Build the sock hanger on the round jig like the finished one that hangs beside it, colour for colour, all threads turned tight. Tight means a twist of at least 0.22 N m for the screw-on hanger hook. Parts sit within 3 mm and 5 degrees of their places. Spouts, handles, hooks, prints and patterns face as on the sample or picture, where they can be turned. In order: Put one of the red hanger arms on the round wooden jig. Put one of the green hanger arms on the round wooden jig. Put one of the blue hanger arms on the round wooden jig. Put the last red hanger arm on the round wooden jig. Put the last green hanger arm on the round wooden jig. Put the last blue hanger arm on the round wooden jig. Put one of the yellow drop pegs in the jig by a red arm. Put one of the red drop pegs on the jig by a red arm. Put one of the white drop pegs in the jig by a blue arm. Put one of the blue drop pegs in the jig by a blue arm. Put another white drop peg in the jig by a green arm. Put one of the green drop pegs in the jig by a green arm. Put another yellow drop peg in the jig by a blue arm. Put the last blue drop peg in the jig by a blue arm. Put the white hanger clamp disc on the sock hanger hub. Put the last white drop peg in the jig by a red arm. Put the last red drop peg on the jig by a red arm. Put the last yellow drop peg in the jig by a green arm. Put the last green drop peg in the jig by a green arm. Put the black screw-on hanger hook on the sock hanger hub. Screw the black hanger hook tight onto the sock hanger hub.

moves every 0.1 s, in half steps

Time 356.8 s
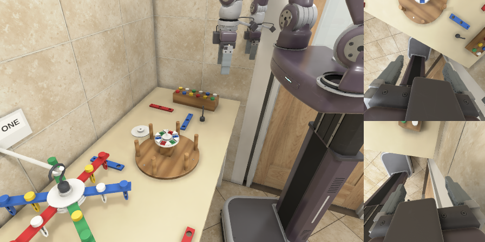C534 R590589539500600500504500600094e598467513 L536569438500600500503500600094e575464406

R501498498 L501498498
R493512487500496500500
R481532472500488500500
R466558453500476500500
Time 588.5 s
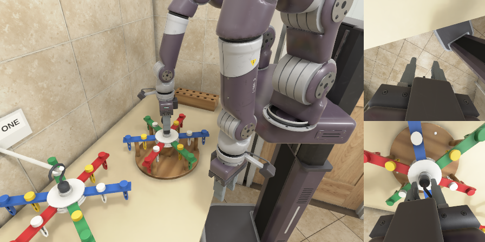C534 R483627426500600500517500401020e510506437 L528622343500600500571500570038e527495343

hold
hold
hold
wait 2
R502498501499548502500
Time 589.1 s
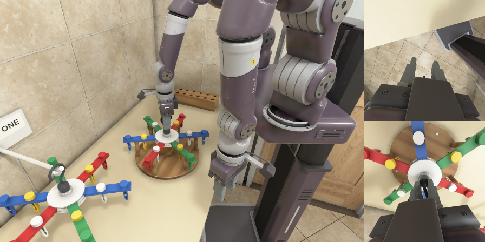C534 R483627426500600500519500402018e510506437 L528622343500600500571500570038e527495343

R502498501499594502500
R504498502500612500497
R504498502500612500496
R502498501502612501510
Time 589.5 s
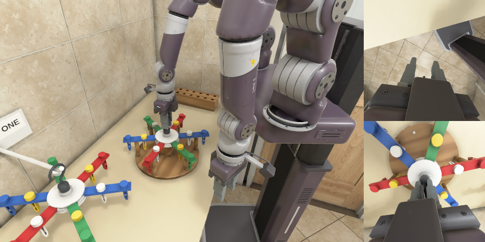C534 R483627426500600500456500410015e510506437 L528622343500600500571500570038e527495343

R502500501502614501503
R502500501500614500500
R502498501500612500500
R501498503500612500500
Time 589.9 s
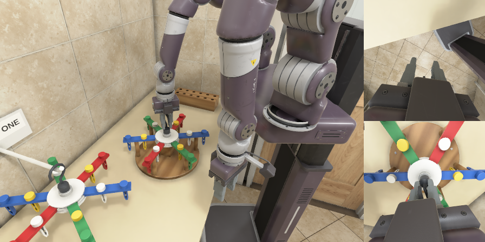C534 R483627426500600500404500472018e510506437 L528622343500600500571500570038e527495343

R501498503500612500500
R502498501500614500500
R502498501500614500500
R502498501500612500500
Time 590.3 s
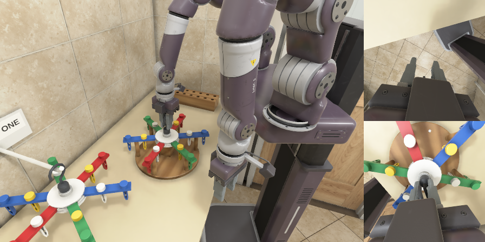C534 R483627426500600500421500561018e511506437 L528622343500600500571500570038e527495343

R502498501500612500500
R502498501500614500500
R504498502500614500500
R504498502502612501500
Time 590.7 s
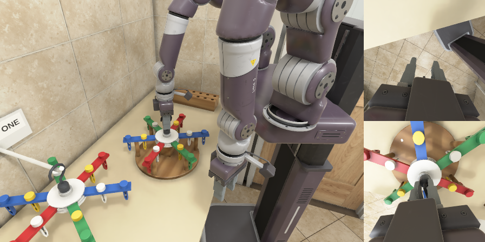C534 R483627426500600500492500600018e511506437 L528622343500600500571500570038e527495343

R502500501502612501500
R502500501500614500500
R502500501500614500500
R502498501500612500500
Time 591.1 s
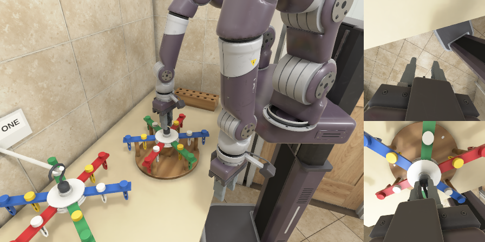C534 R483627426500600500561500579018e510506437 L528622343500600500571500570038e527495343

R502498501502612501500
R502498501502612501500
R502498501499614502500
R502498501499614502500
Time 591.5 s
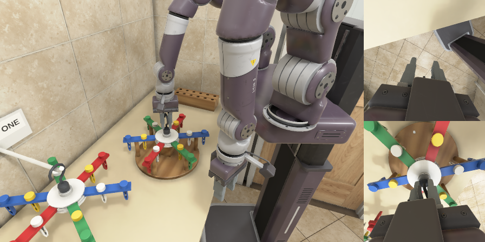C534 R483627426500600500600500498018e511506437 L528622343500600500571500570038e527495343

R504498502502610501500
R502500501502598501500
R502500501500584500500
R504500502500562500500
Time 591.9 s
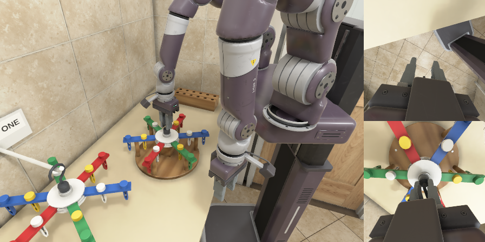C534 R483627426500600500578500437018e511507437 L528622343500600500571500570038e527495343

R504498502500542500540
R502498501500522500540
R501498503500506500528
R501498503500500500500
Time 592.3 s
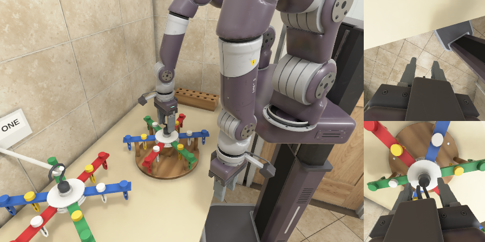C534 R483627426500600500558500419060e511506437 L528622343500600500571500570038e527495343

hold
hold
R502500501500450500500
R504500502500400500500
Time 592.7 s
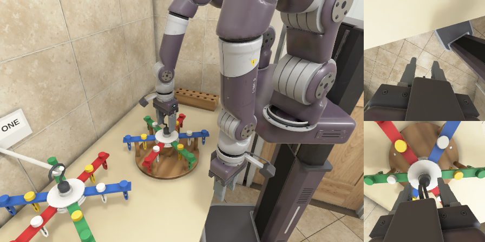C534 R483627426500600500576500435060e511507437 L528622343500600500571500570038e527495343

R504498502500380500500
R502498501498378499500
R502498501498378499500
R502498501497378501500
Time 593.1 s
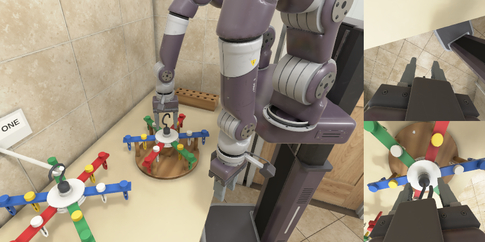C534 R483627426500600500598500520060e511507437 L528622343500600500571500570038e527495343

R502498501497378501500
R501498503500380500500
R501498503500380500500
R502500501500378500500
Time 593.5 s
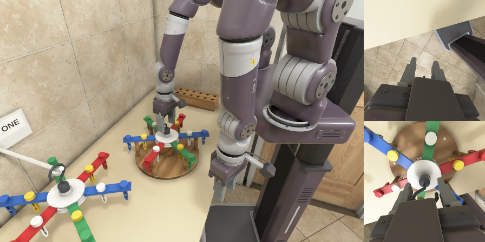C534 R483627426500600500546500589060e511507438 L528622343500600500571500570038e527495343

R502500501500378500500
R504498502500378500500
R504498502498378499500
R502498501498380499500
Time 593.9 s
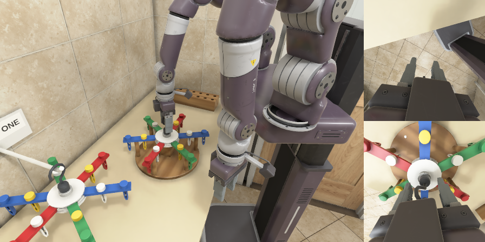C534 R483627426500600500459500591060e511507438 L528622343500600500571500570038e527495343

R501498503500380500500
R501498503500378500500
R502498501500378500500
R502500501500378500500
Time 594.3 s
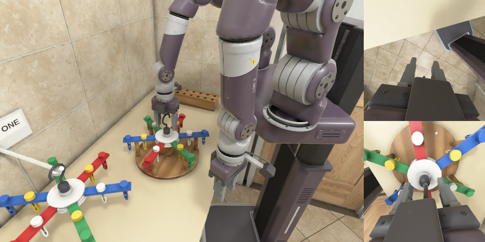C534 R483627426500600500403500525060e511507438 L528622343500600500571500570038e527495343

R502500501500378500500
R504498502500378500500
R504498502498380499500
R501498503498380499500
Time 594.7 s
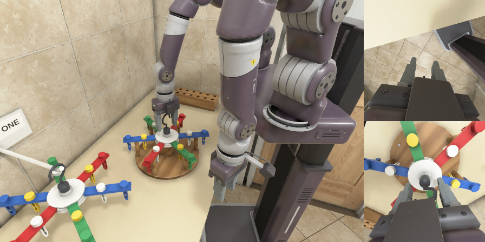C534 R483627426501600500420501440060e511507437 L528622343500600500571500570038e527495343

R501498503499378502500
R502498501499378502500
R502498501498378499500
R502498501498388499460
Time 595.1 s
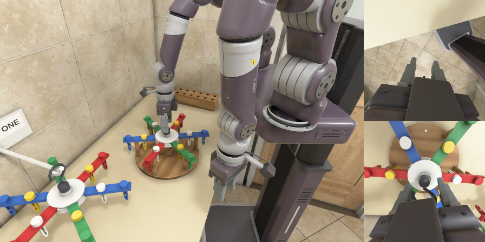C534 R483627426500600500487500401060e511507437 L528622343500600500571500570038e527495343

R501500503500430500460
R501498503500474500460
R502498501500496500489
R502498501499500502500
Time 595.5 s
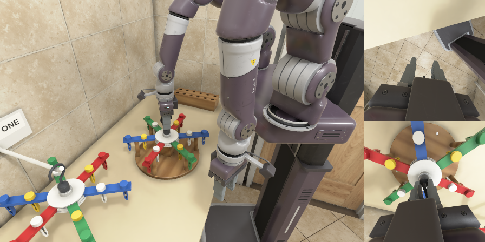C534 R483627426500600500519500402018e511507438 L528622343500600500571500570038e527495343

hold
hold
hold
R504498502500542500500
R504500502500584500500
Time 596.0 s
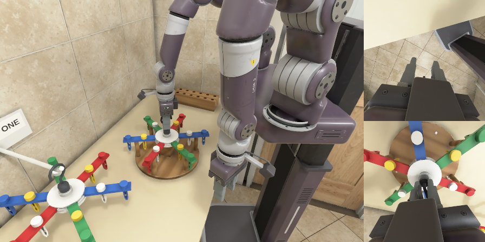C534 R483627426500600500515500401018e511507438 L528622343500600500571500570038e527495343

R502500501500600500500
R502498501500602500500
R502498501502602501500
R502498501502602501500
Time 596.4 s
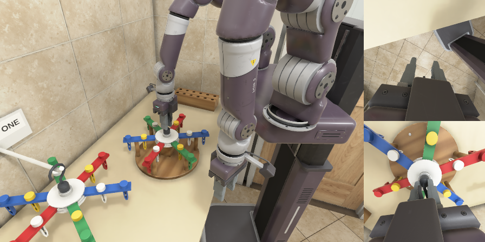C534 R483627426500600500437500422018e511507438 L528622344500600500571500570038e527495343

R502498501500600500500
R502498501500600500500
R502498501500602500500
R502498501500600500500
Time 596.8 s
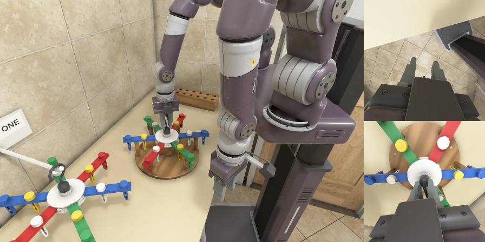C534 R483627426500600500403500476018e511507438 L528622343500600500571500570038e527495343

R502500501502592501500
R502500501502584501500
R502500501500570500500
R502500501500556500500
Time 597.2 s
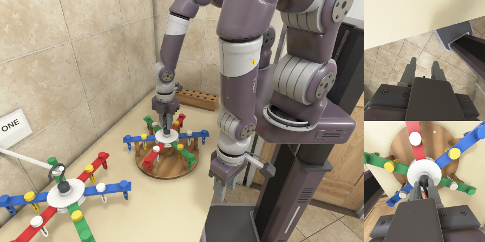C534 R483627426500600500411500545020e511507437 L528622343500600500571500570038e527495343

R502498501500544500500
R502498501500534500500
R502498501500526500500
R504498502500518500500
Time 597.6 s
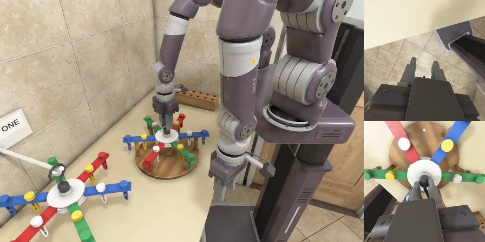C534 R483627426500600500424500565021e511507437 L528622343500600500571500570038e527495343

R503498504500512500500
hold
hold
hold
R502498501500502500539
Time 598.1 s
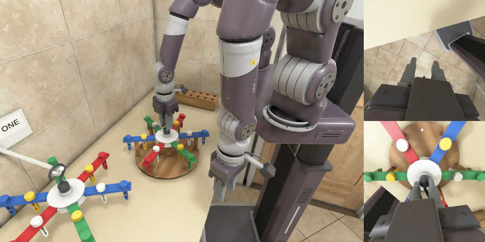C534 R483627426500600500427500568021e511507437 L528622343500600500571500570038e527495343

hold
hold
R501500503499502502500
hold
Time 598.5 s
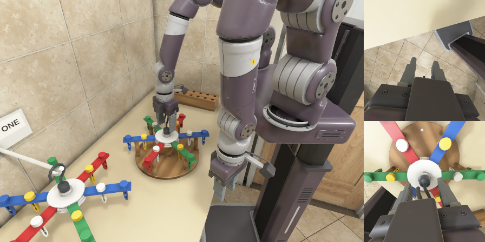C534 R483627426500600500428500569060e511507437 L528622343500600500571500570038e527495343

hold
R504486502
R504464502
R502438501
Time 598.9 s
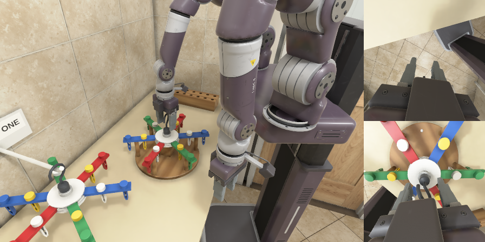C534 R483624426500600500428500569060e513504438 L528622343500600500571500570038e527495343

R502414501
R518408509
R545422526
R576444544
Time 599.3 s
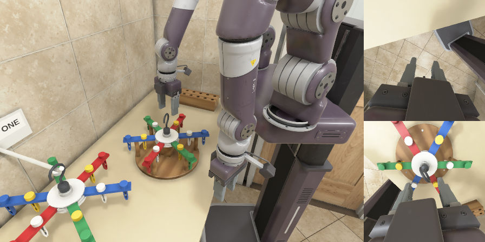C534 R487607428499600500428500569060e523491443 L528622343500600500571500570038e527495343

R604466560
R606484561
R583494548e537474524
R552500529e518486514
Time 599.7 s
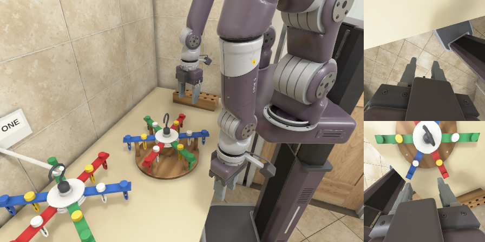C534 R507602440499600500428500569060e535482450 L528622344500600500571500570038e526495343

R522500514e506496505
Re501502503
R502498501
hold
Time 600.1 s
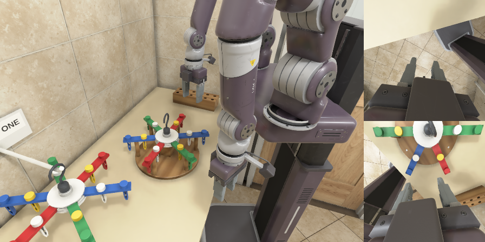C534 R509602441500600500428500569060e536481450 L528622343500600500571500570038e526495342

hold
hold
hold
hold
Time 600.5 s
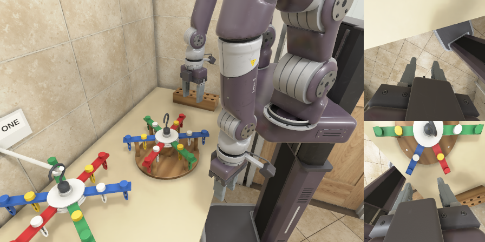C534 R509602441500600500428500569060e536481450 L528622344500600500571500570038e526495342

hold
hold
hold
hold
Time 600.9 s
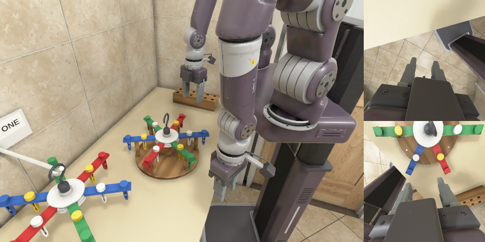C534 R509602441500600500428500569060e536481450 L528622343500600500571500570038e526495342

done
